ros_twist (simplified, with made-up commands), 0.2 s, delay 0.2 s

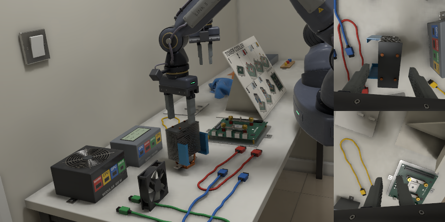R 476 -178 241, 0 0 -100, -99 -14 0, 24. L 514 199 155, 0 0 -100, 83 -56 0, 70. Base. Camera 320 1186 500, 22 -93 -31, -98 -20 -10

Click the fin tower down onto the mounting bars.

right_twist: {linear: {x: 0.000, y: 0.000, z: 0.000}, angular: {x: 0.00, y: 0.00, z: 0.00}}
right_gripper: {position: 0.024}
left_twist: {linear: {x: 0.001, y: 0.001, z: -0.162}, angular: {x: 0.00, y: 0.01, z: 0.07}}
left_gripper: {position: 0.070}
cmd_vel: {linear: {x: 0.000, y: 0.000}, angular: {z: 0.00}}
